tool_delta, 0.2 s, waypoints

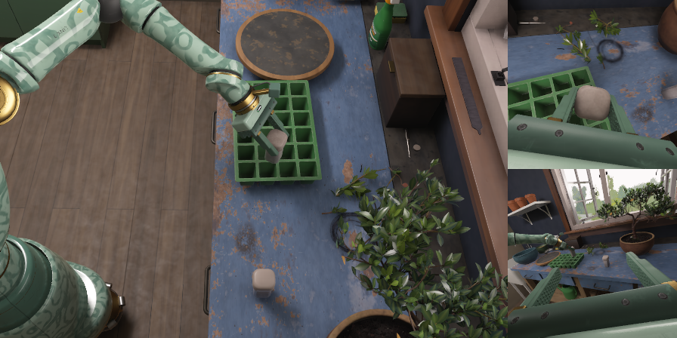R -396 771 183, 91 7 41, 41 2 -91, 110. L 100 960 658, 61 73 -31, -45 0 -89, 48. Camera 1995, 4 85 52, 100 -4 0

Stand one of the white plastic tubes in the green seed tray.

R500500500 L493461492513500486489
